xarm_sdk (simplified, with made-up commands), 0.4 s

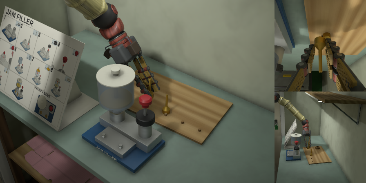R 823 58 100, 25 -55 -80, 91 41 -1, 24. Camera 282 -686 810, 44 66 -62, 83 -55 0
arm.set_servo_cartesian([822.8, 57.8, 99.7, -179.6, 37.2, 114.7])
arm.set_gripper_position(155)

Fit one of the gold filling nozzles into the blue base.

arm.set_servo_cartesian([816.2, 38.4, 191.1, -179.2, 37.0, 138.0])
arm.set_gripper_position(120)
